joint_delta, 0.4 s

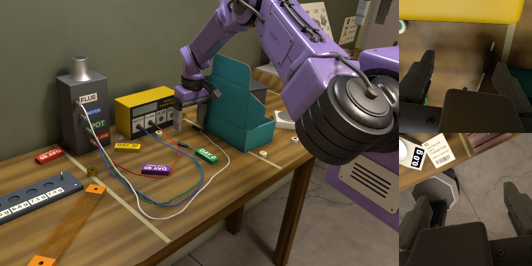R joints 144 55 51 76 67 132 146, 510 -418 344, 0 0 -100, 0 -100 0, 94. L joints 120 -11 1 68 21 -54 26, 628 157 37, 9 -2 -100, 12 -99 3, 76. Torso joints 741. Base. Camera -190 642 510, 74 -48 -47, -51 -86 7

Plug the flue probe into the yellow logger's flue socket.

R498498501498501500500500 L468503499482496520491484 B500500500
